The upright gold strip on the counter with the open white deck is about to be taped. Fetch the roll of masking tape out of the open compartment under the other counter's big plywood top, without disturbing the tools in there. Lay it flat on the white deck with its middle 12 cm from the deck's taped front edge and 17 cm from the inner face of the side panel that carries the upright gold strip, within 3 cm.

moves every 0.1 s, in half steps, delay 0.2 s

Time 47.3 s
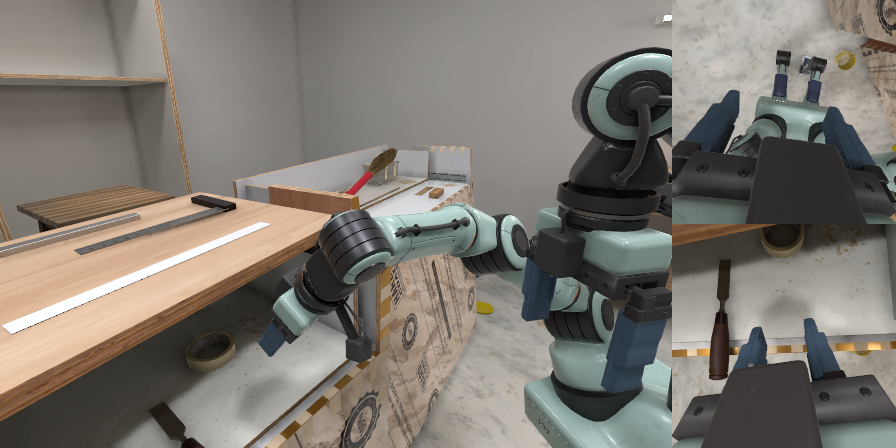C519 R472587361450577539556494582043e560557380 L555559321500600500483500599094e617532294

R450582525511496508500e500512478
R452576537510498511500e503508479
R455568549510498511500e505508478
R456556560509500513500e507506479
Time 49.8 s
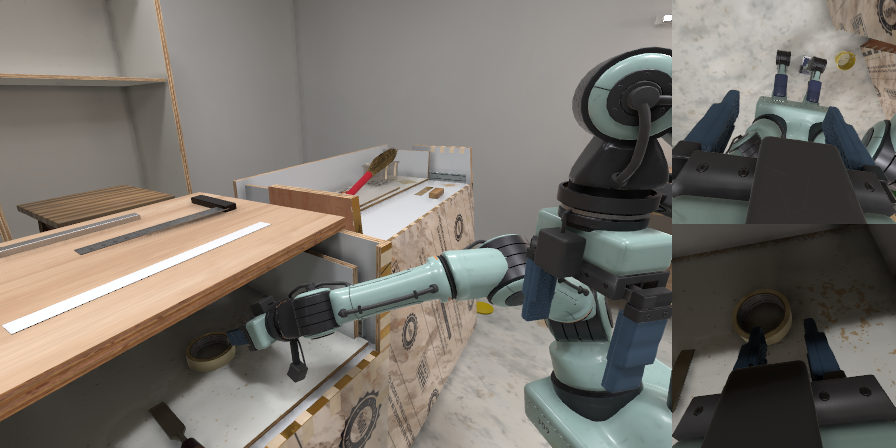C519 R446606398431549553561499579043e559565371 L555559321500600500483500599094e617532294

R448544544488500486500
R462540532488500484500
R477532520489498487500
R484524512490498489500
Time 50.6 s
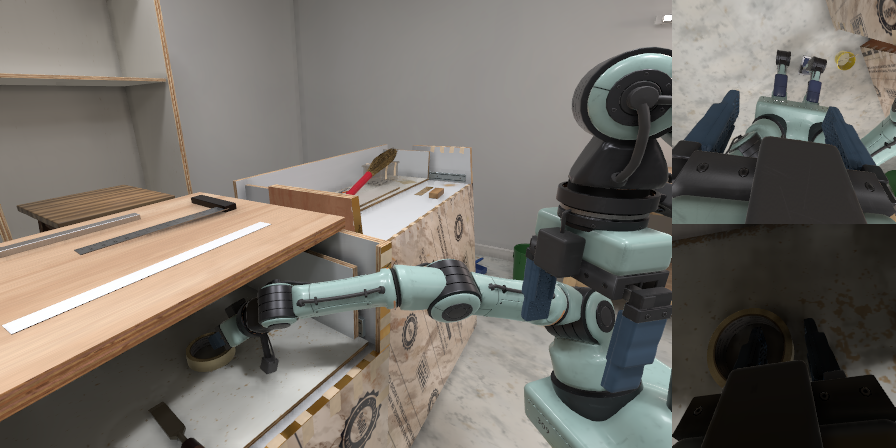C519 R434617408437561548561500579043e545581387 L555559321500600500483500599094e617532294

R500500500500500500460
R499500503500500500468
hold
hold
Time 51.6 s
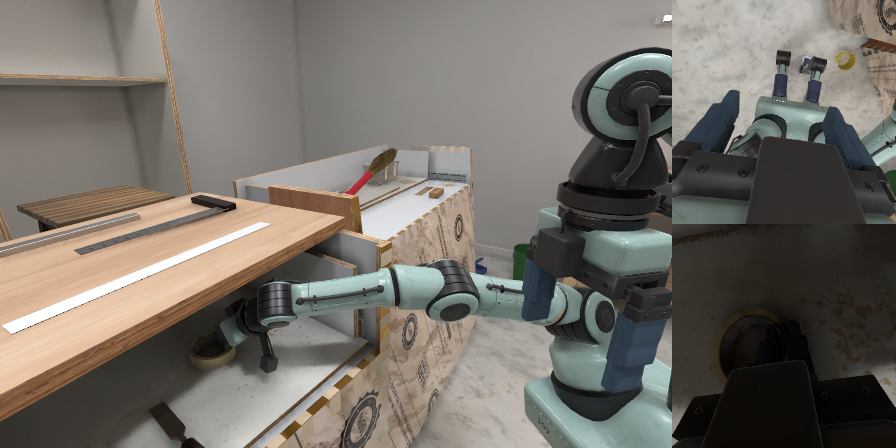C519 R434617408437561548561500579012e545580386 L555559321500600500483500599094e617532294

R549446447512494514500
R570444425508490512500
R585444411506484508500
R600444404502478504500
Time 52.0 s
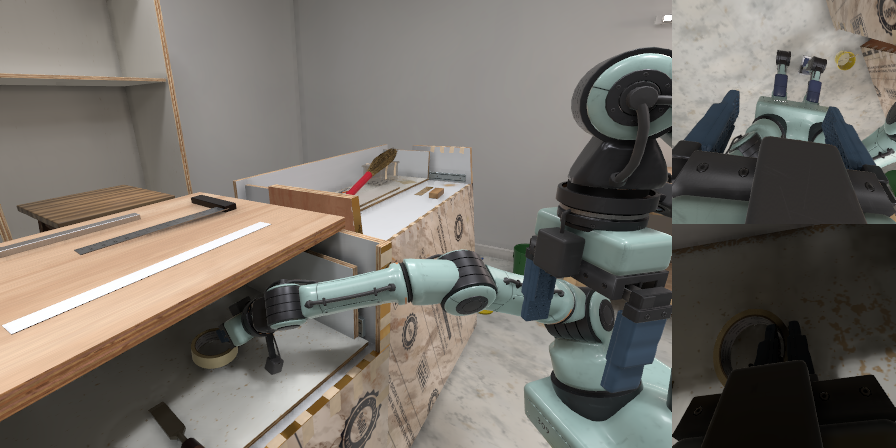C519 R438610402432554550559499581012e554568377 L555559321500600500483500599094e617532294

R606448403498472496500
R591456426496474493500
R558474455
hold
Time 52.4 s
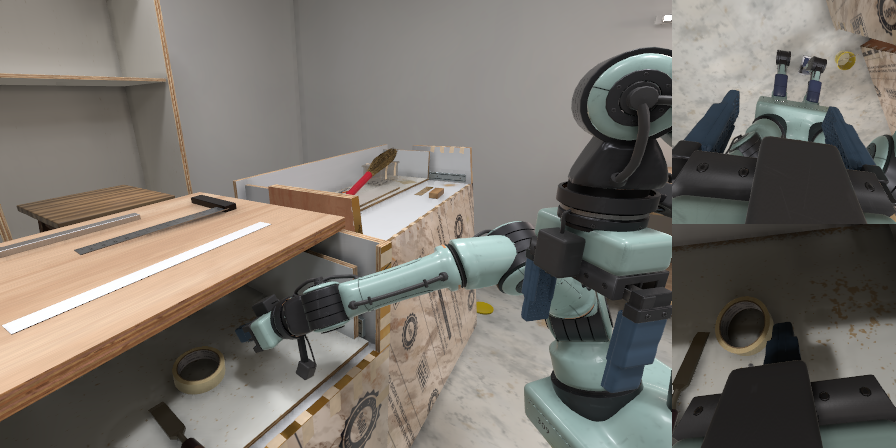C519 R454601387426552541549500587000e572552369 L555559321500600500483500599094e617532294

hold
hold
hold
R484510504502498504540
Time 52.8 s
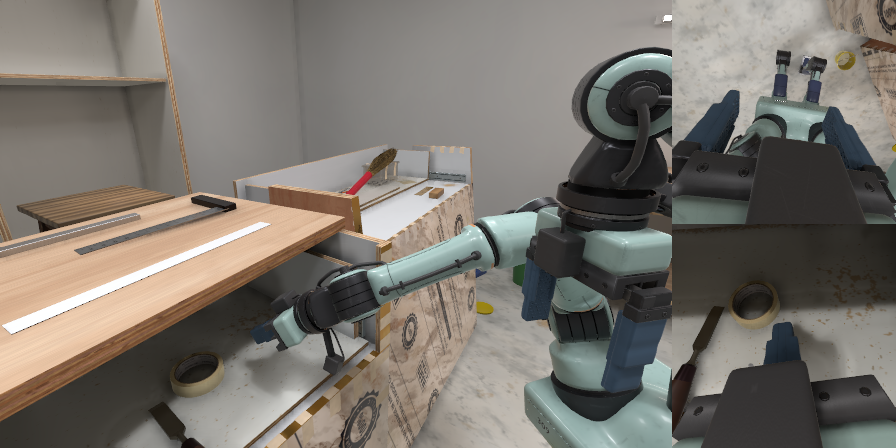C519 R459599384425555537544500590000e575549370 L555559321500600500483500599094e617532294

R462522508502496508540
R436534516504494512538
R418542523504492512500
R405546529504492507500
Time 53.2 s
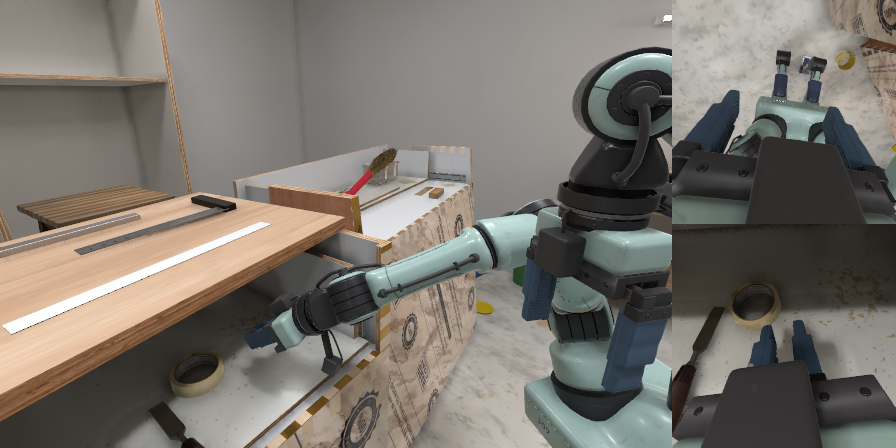C519 R456601384423553536543500590044e572552369 L555559321500600500483500599094e617532294

R400548532500494500500
R406548531496496493500
R419546531494496487500
R439542526492498484500
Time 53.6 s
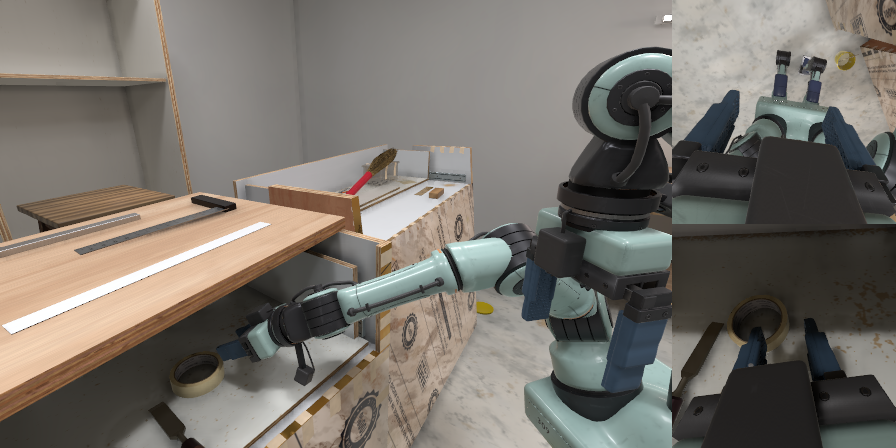C519 R441608388420550534540500592044e559563374 L555559321500600500483500599094e617532294

R457538521491498482500
R473530513493498486500
R484524508494500487500
R491514504
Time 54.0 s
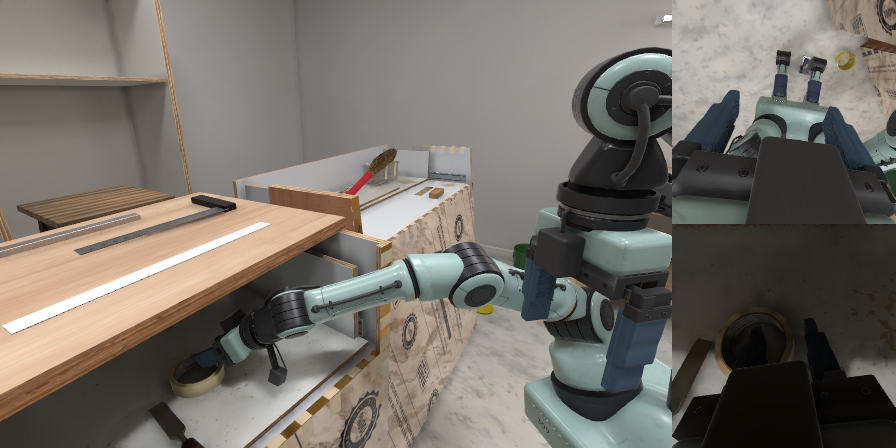C519 R431614392425558532539500592044e549574384 L555559321500600500483500599094e617532294

hold
hold
R500500500500500500460
R500500500500500500460
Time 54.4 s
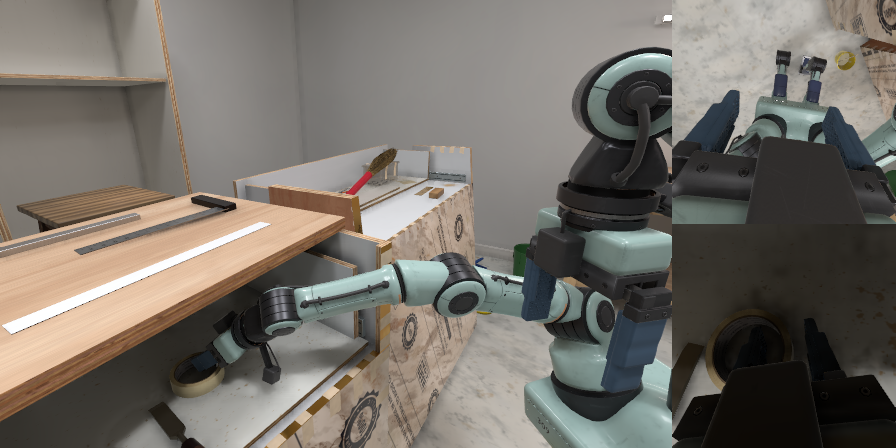C519 R430617393427561530539500592044e547577386 L555559321500600500483500599094e617532294

R500500500500500500473
hold
hold
hold
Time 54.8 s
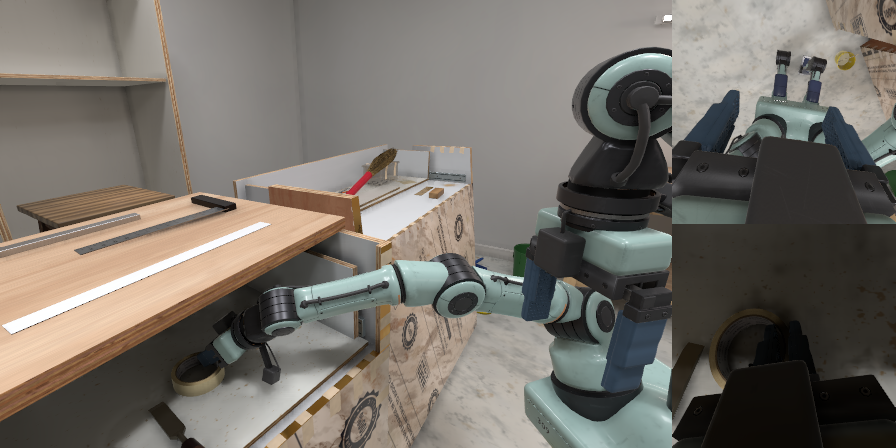C519 R430617393427562530539500592013e547577386 L555559321500600500483500599094e617532294

R506486495503498505500
R517470489505498511500
R537454475507496514500
R558444460507494514500
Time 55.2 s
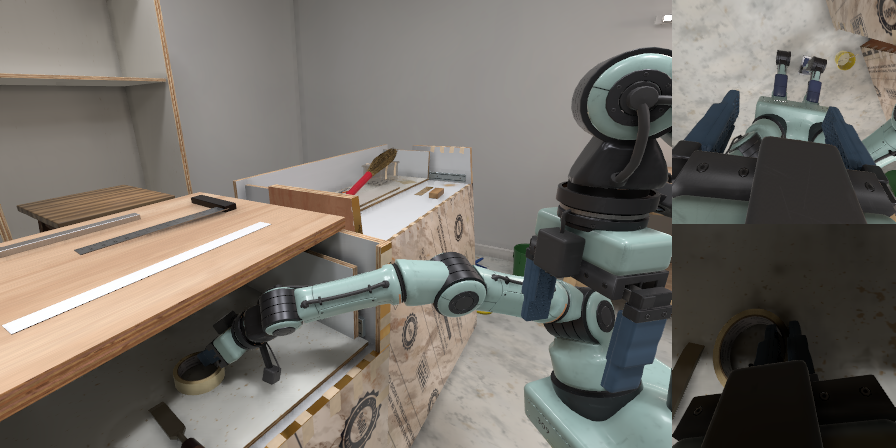C519 R430615392426560531538500592012e548574385 L555559321500600500483500599094e617532294

R582440446505492511500
R601440439501488506500
R615442434500484500500
R623442437497478495500
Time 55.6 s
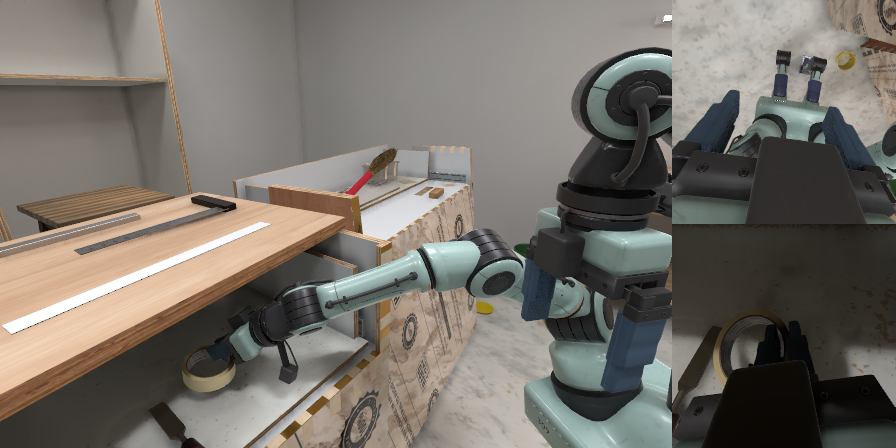C519 R441606385421553529534500594012e561559376 L555559321500600500483500599094e617532294

R626440444496472488500
R626434458496466484500
R624426476496462479500
R618416495497460477500
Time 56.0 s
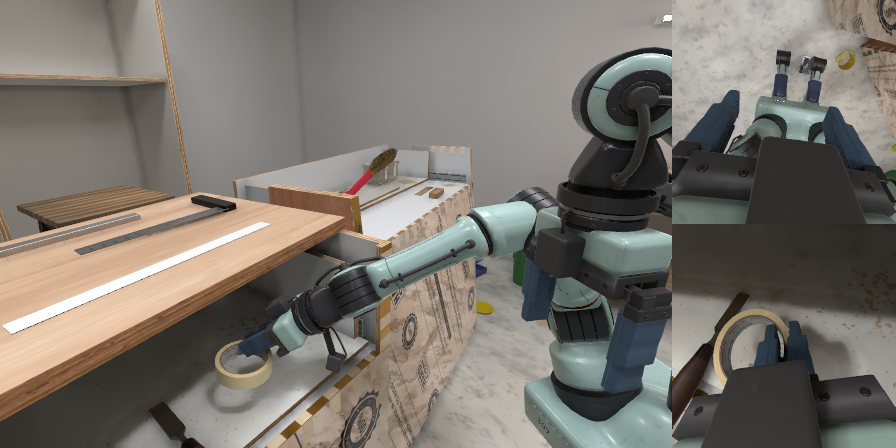C519 R461596376419557517521500598012e579542379 L555559321500600500483500599094e617532294

R607404514497462477500
R599396529499466480500
R590390542501472484500
R583388555502478490500
